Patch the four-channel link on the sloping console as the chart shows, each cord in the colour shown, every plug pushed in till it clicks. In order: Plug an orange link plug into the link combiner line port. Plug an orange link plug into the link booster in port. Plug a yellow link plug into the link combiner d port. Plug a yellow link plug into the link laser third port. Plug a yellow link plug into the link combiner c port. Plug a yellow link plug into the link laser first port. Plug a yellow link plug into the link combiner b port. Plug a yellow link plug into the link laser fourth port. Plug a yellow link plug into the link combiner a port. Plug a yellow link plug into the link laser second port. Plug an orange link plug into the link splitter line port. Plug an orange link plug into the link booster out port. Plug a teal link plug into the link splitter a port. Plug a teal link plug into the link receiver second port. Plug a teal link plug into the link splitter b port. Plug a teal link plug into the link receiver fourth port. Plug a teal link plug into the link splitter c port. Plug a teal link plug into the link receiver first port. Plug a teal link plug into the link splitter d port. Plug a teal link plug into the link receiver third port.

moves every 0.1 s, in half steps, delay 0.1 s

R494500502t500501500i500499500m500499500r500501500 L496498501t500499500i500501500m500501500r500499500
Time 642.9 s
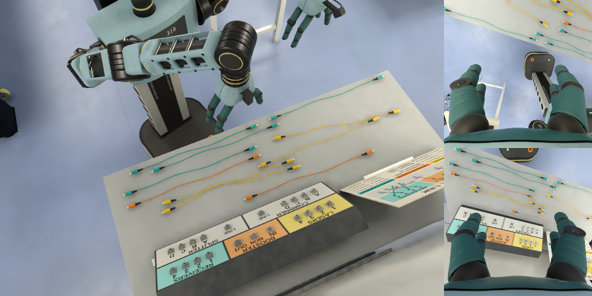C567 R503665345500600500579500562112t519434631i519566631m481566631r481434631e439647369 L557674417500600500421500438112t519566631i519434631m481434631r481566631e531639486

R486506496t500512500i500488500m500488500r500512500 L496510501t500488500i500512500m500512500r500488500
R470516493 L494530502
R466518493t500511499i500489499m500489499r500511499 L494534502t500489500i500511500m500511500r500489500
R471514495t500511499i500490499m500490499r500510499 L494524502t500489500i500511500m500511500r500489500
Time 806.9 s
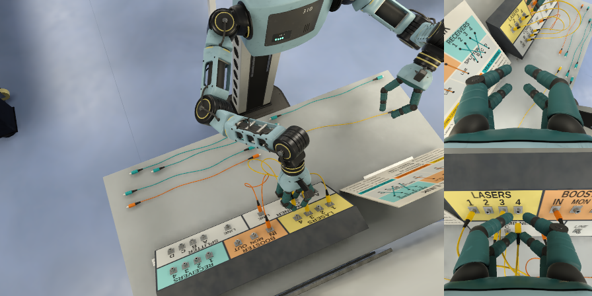C567 R546721301517588457407500463014t519485631i519515631m481510630r481490630e487709369 L615696360456571445422500562020t519518631i519482631m481482631r481518631e661708443

hold
hold
hold
hold
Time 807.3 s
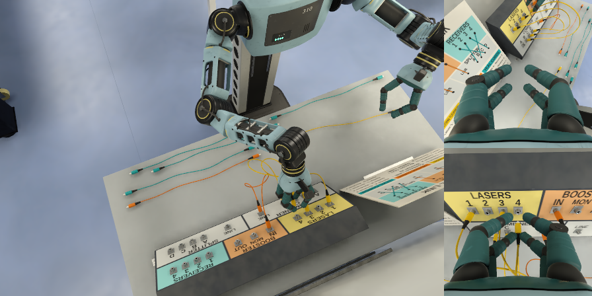C567 R547721300517588457407500463014t519485631i519515631m481510630r481490630e487709369 L615695360456571445422500562020t519518631i519482631m481482631r481518631e660708444

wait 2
R503504497
R506512492498500501500
R508516487
R505518483
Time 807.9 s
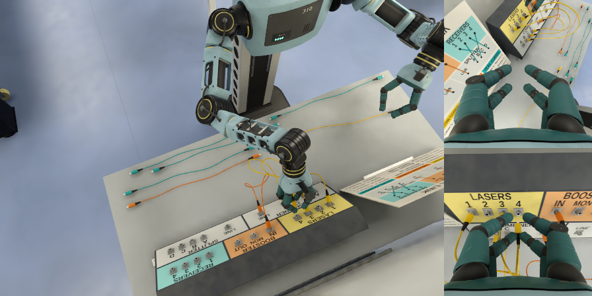C567 R547722299517588456407500463014t519485631i519515631m481510630r481490630e488709369 L615695360456571445422500562020t519518631i519482631m481482631r481518631e661708443

R505516483498500501500
R506514485
R506512487
R504512488
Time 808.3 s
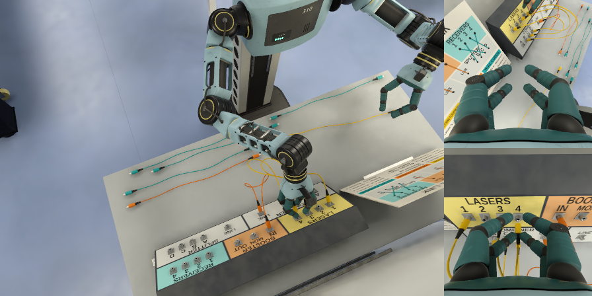C567 R548725296517588456407499463014t519485631i519515631m481510630r481490630e489709369 L615695360456571445422500562020t519518631i519482631m481482631r481518631e661708443

R504512488
R504514488
R506516485
R507518485
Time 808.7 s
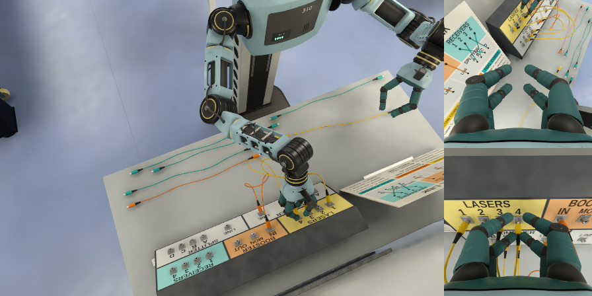C567 R549726295516588456407499463014t519485631i519515631m481510629r481490629e491709369 L615695361456571444422500562020t519518631i519482631m481482631r481518631e660708443

R507518483
R506518485
R502514489
R503514490
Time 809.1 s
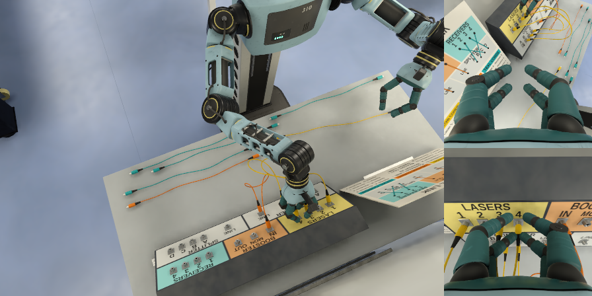C567 R550727294516588456407499463014t519485631i519515631m481510629r481491629e493709369 L614695361456571444422500562020t519518631i519482631m481482631r481518631e660708443

R499506498
R498500505
R498498505
R498498505
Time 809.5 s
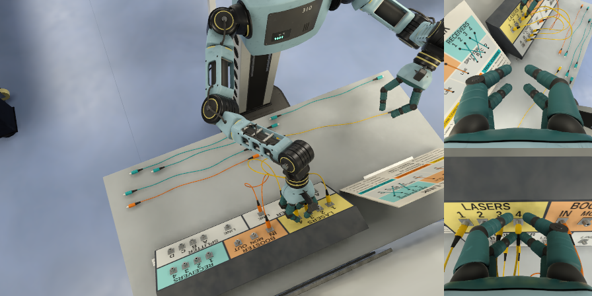C567 R549727294516588456407499463014t519485631i519515631m481510629r481491629e492709369 L615696360456571445422500562020t519518631i519482631m481482631r481518631e660708443

hold
hold
hold
hold
Rm500496499r500504499 L487512511497506503500t500497499i500504499m500503499r500497499
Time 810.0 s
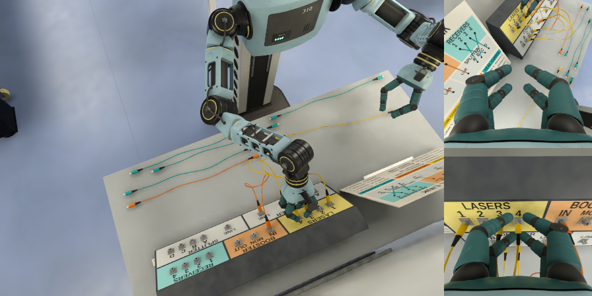C567 R549727294516588456407499463014t519485631i519515631m481510629r481490629e491709369 L615695360456571445422500562020t519518631i519482631m481482631r481518631e661708443

R498494505m500500499r500500499 L472528522494512508500t500491497i500513496m500512496r500488496
R493476517t500498500i500502500m500502500r500498500 L449554541490522514500t500496499i500505499m500505499r500495499
R486450534498498501500t500497500i500503500m500503500r500497500 L430576556488532519500t500492497i500513495m500513495r500487495
R475416562495490498500t500497500e460486499 L412592571485540524500t500503502i500495502m500496502r500504502
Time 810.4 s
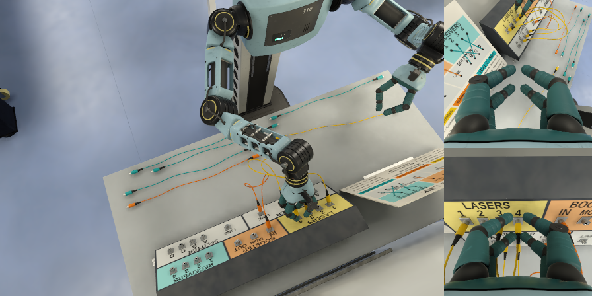C567 R549726295517588456407499463015t519485631i519515631m481511629r481489629e491709369 L611699363451568445425499566006t519512629i519490629m481489629r481511629e661712447

R466390584492482496500m500504501r500496501 L403602576482544527500
R459374601487468492500m500504501r500496501 L398608580481546530500t500505502
R457374608486456490500r500496501 L396610578481546530500
R472394607485440486500m500503501r500497501 L398614578483546529500
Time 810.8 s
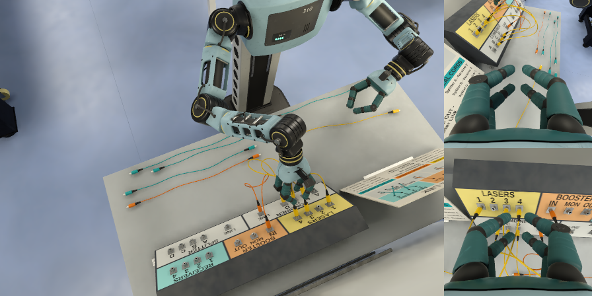C567 R546713304521586454409499458020t519482631i519518631m481514630r481486630e482708370 L598713373433557452440497580010t519514631i519488630m481487630r481512630e659726460

R490420601487426486500 L403616574482544527500
R511452587488416483500 L415622566485538524500
R528476575490412484500r500499500 L432622553488530519500
R535492564492412484500 L455608535491520511500
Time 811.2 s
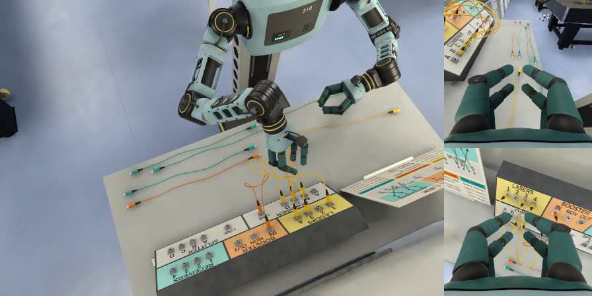C567 R542697321542580456428500430020t519482631i519518631m481517631r481483631e473708372 L581731385415540466462498593014t519515631i519485631m481485631r481514631e651738472

R539500556493416486500 L477586519496510506500
R534502543495432487500 L491554510
R526502533496448489500
R515500520497468492500
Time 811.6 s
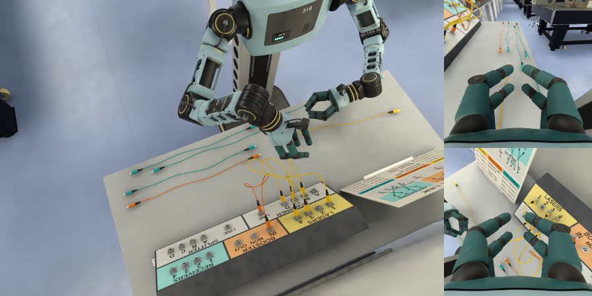C567 R549696332566573481472500404020t519482631i519518631m481518631r481482631e473712374 L574748390409532474473500596014t519515631i519485631m481485631r481514631e645743477

hold
hold
hold
hold
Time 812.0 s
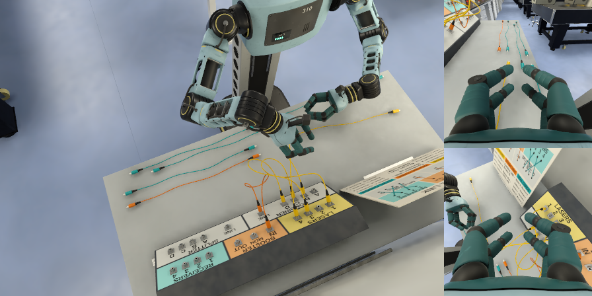C567 R551696334570571490486499401020t519482631i519518631m481518631r481482631e474713374 L574750391409532474473500596014t519515631i519485631m481485631r481514631e645744478

hold
hold
hold
L503498501
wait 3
B500499500
B498491500
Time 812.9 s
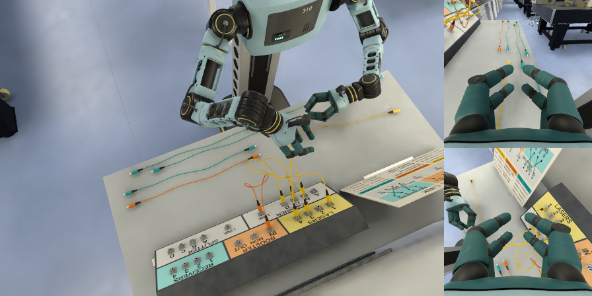C567 R551696334570571490486500401020t519482631i519518631m481518631r481482631e474713374 L574750391409532474473500596014t519515631i519485631m481485631r481514631e645743478

B493477500
B489463501
B487453500
B486449500
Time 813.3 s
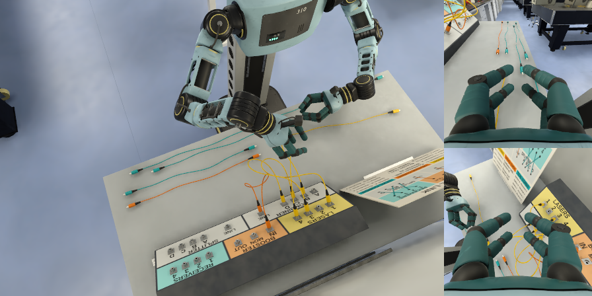C567 R546696334570571490486499401020t519482631i519518631m481518631r481482631e465713373 L569750390409532474472500596014t519515631i519485631m481485631r481514631e636743477

B487452500
B490462501
B494477500
hold
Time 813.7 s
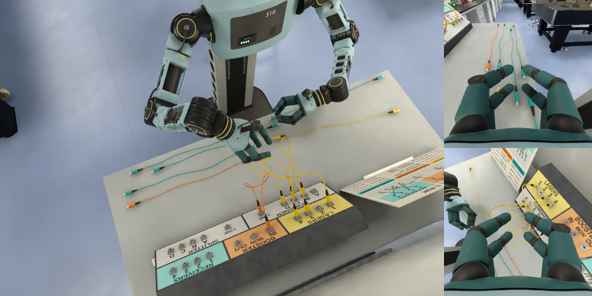C567 R520696331570570490486500401020t519482631i519518631m481518631r481482631e444713371 L543750387409533474472500596014t519515631i519485631m481485631r481514631e615743475

hold
hold
hold
hold
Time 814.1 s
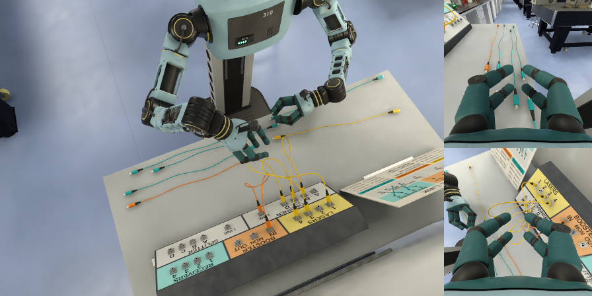C567 R520696331570571490486500401020t519482631i519518631m481518631r481482631e443713370 L543750387409532474472500596014t519515631i519485631m481485631r481514631e613743475

hold
hold
hold
L509500489
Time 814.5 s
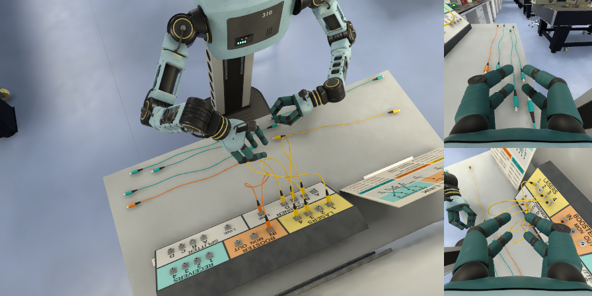C567 R519696331570571490486500401020t519482631i519518631m481518631r481482631e442713370 L542750387409532474472500596014t519515631i519485631m481485631r481514631e613743474

L514504474
L525518451
L533532436
L530538439
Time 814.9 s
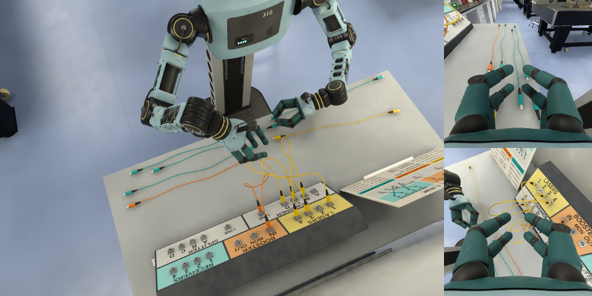C567 R519696331570571490486500401020t519482631i519518631m481518631r481482631e442713370 L545751383409532474473500596014t519515631i519485631m481485631r481514631e613744471

L522536454
L512524475
L507512489
hold
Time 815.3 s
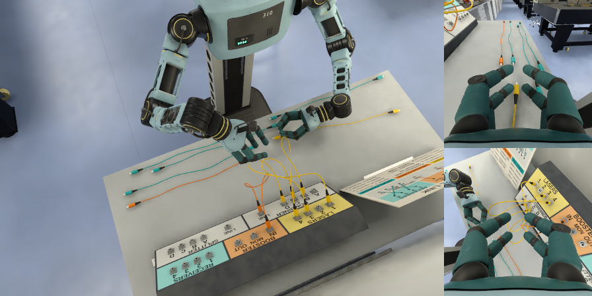C567 R519696331570571490486500401020t519482631i519518631m481518631r481482631e442713370 L548756375409532475473500596014t519515631i519485631m481485631r481514631e611745465

L500500500
hold
hold
L500512500500504500500
L502526499500508500500
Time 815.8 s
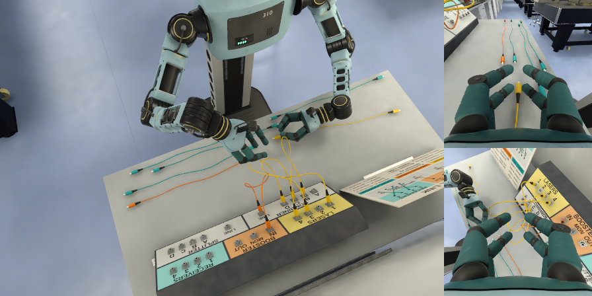C567 R519696331570571490486500401020t519482631i519518631m481518631r481482631e442713370 L549757374409532474473500596014t519515631i519485631m481485631r481514631e610745464

L502532499
L502530499
L501524502499502498500
L501520502
